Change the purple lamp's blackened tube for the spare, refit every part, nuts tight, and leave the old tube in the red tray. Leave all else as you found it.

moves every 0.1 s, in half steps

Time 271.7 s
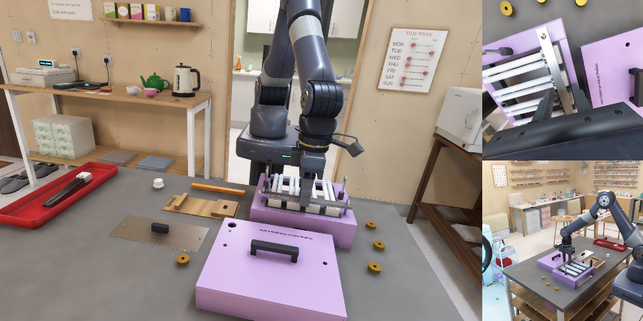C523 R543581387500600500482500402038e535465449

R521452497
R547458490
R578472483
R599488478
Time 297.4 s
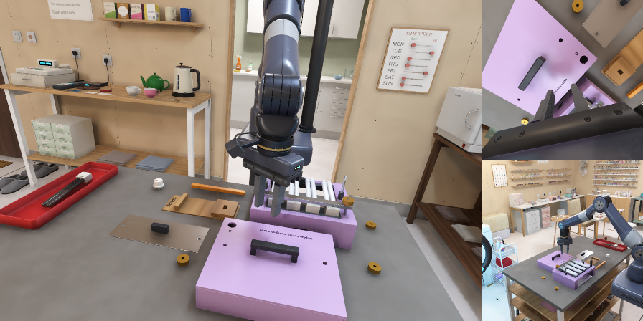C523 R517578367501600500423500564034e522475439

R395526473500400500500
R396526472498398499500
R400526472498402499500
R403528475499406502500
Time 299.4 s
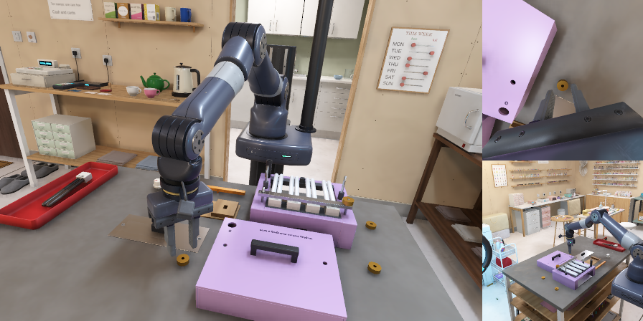C523 R478597356500600500418500443034e501500427

R499542502
R499526502
R499512502
R501502503
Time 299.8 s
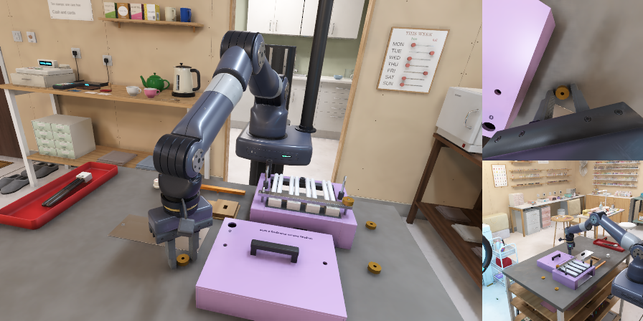C523 R478604356500600500418500443034e501504426

hold
R501498503500500500485
hold
hold
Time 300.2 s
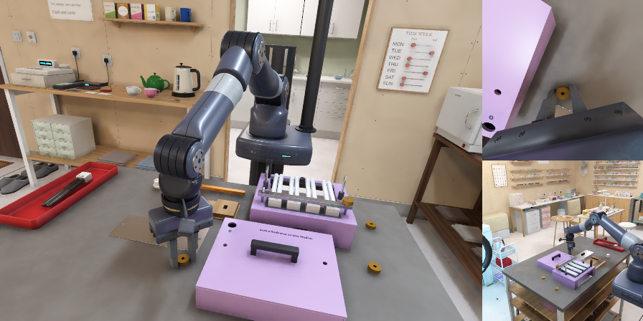C523 R478604356500600500418500443028e501504426

hold
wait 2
R501480503500498500500
R504462504500494500500
R517446515500478500500
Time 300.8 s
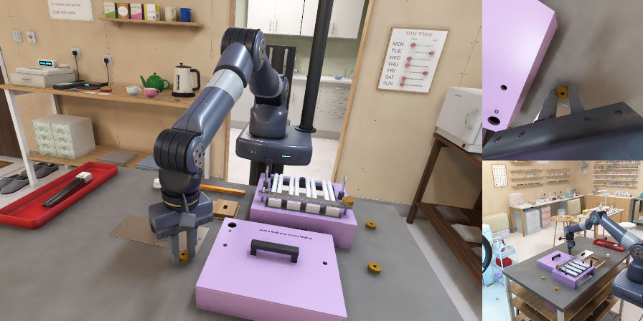C523 R478600356500600500419500441023e501502427

R531440527500458500500
R545432539500438500500
R556430549500424500500
R562430554500416500500
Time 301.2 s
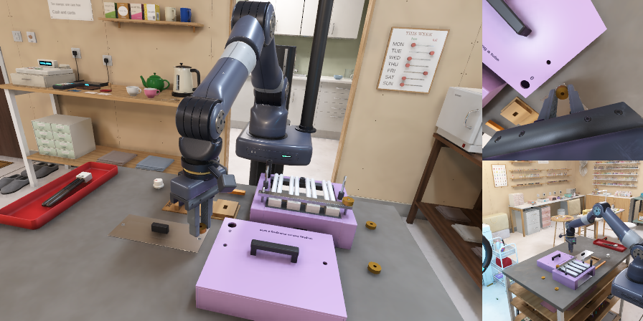C523 R486588362500600500444500417023e507485434

R563434557501414498500
R564438555501412498500
R566440556501408498500
R567442559503406499500
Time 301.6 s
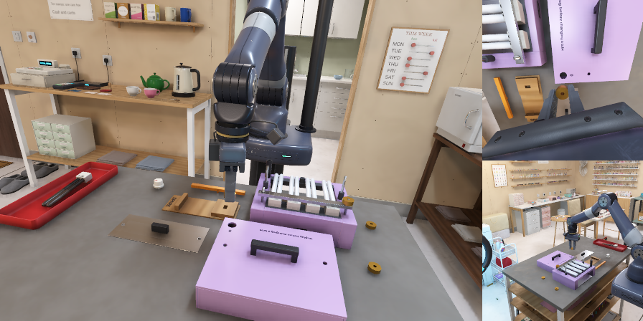C523 R500574374500600499506499400023e516469446

R565446558502408501500
R561454553500416500500
R555464550501424498500
R543480540501438498500
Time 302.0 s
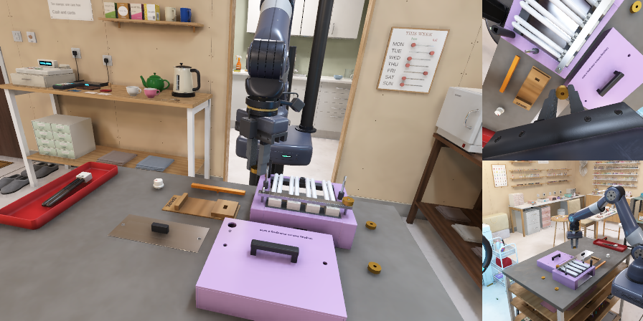C523 R513564386499600500566500425023e523459458

R531496527501456498500
R517512515501476498500
R505520507500492500500
R501516503
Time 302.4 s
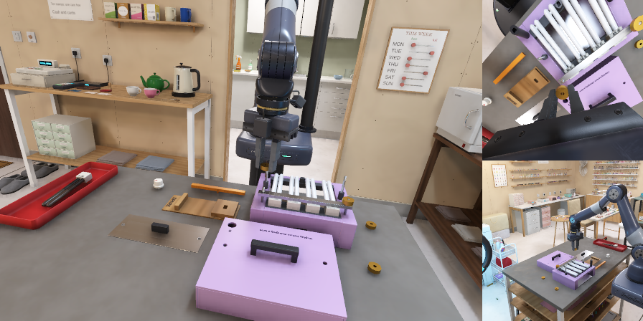C523 R519565391500600500584500446023e525458460

hold
hold
hold
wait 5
R498518504
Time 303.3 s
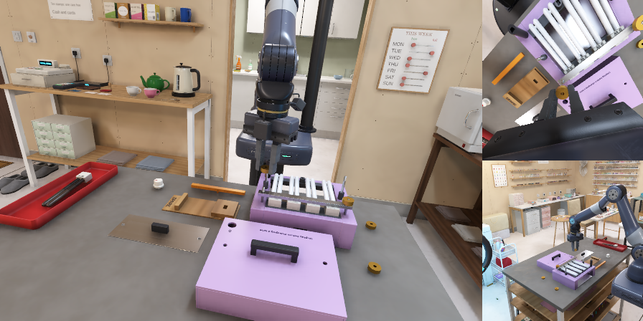C523 R519566391500600500584500446023e525458459

R498538504
R499542502
R499532502
R499516502
